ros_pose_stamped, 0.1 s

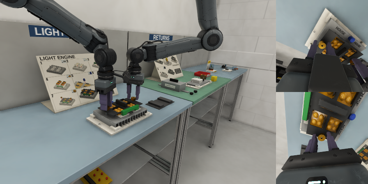R 212 -88 89, 0 0 -100, 87 49 0, 33. L 212 83 89, 0 0 -100, 40 -92 0, 33. Base. Camera -316 488 381, 62 -72 -32, -74 -67 5
right_pose: {position: {x: 0.2124, y: -0.0881, z: 0.0890}, orientation: {x: 0.504, y: 0.864, z: 0.002, w: 0.001}}
right_gripper: {position: 0.0333}
left_pose: {position: {x: 0.2120, y: 0.0835, z: 0.0889}, orientation: {x: 0.979, y: 0.206, z: 0.000, w: 0.001}}
left_gripper: {position: 0.0333}
base: {forward: 0.0000, left: 0.0000, turn_left: 0.000}

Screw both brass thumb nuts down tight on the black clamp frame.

right_pose: {position: {x: 0.2118, y: -0.0892, z: 0.0890}, orientation: {x: 0.291, y: 0.957, z: 0.001, w: 0.003}}
left_pose: {position: {x: 0.2115, y: 0.0824, z: 0.0884}, orientation: {x: 0.907, y: 0.421, z: 0.000, w: 0.002}}
base: {forward: -0.0001, left: 0.0001, turn_left: 0.000}
